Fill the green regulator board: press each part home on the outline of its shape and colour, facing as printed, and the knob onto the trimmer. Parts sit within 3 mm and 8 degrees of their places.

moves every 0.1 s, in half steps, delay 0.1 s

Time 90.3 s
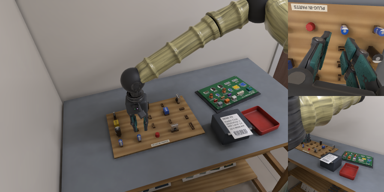C541 R478667396501600500400501491030e582566426

R428506458500476502500e427516474
R450510471502482502500e450516482
R466512482502488502500
R481512491
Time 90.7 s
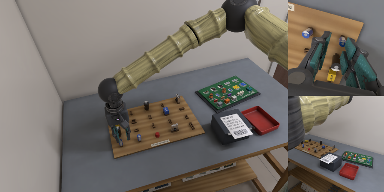C541 R464669388500600500403500474030e570569422

R492512497
R498508500500500500500
hold
hold
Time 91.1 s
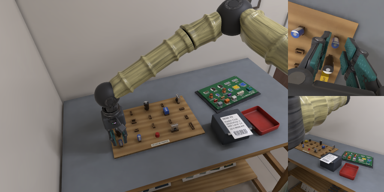C541 R462671387500600500404500473030e568570421

hold
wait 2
R502500500
hold
R502500500
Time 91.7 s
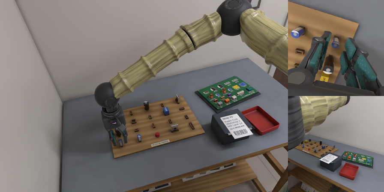C541 R462671387500600500404500473030e569570421

hold
hold
R500510500
R500520500
R500522500
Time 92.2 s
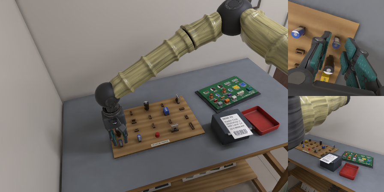C541 R462673387500600500404500473030e568571421

R500516500500498500470
hold
hold
hold
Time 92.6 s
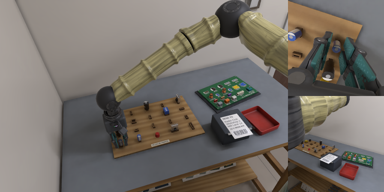C541 R462675387500600500404500472011e568572421

R500498500
R500486500e508500503
R504468503500502500500
R522448514500508500500
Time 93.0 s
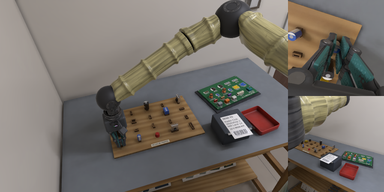C541 R462673387500600500404500472011e569571422

R548436526500516500500e560456518
R582450546500528500500e588462529
R605472562498536500500e610472534
R614490568498540500500e616480532
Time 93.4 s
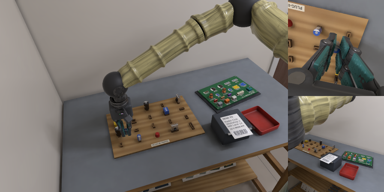C541 R475662395499600501401499488011e587563427

R616498568500540498500e619488528
R618500568500540498500e620492522
R618502568498540498500e621494516
R618502568498540498500e622496510
